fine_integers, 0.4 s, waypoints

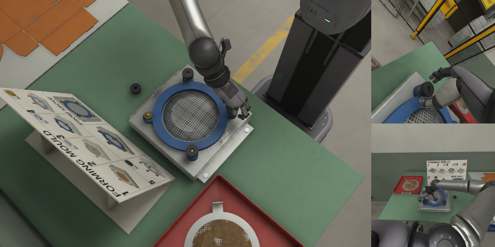R 384 -40 100, 0 0 -100, 0 100 0, 46, tips 13 10 105, 20 69 106, 5 69 105, -9 34 55. Base. Camera 768 176 991, -27 -29 -92, -68 74 -3
38422,-4018,9996,63,-31405,-26,4644,1250,976,10456,2041,6874,10552,482,6886,10535,-864,3370,5514,0,0,0

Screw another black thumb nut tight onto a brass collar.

38456,-4040,9180,63,-31418,-17,4650,1296,1005,10443,2035,6928,10547,478,6889,10531,-884,3372,5490,3,-14,-2
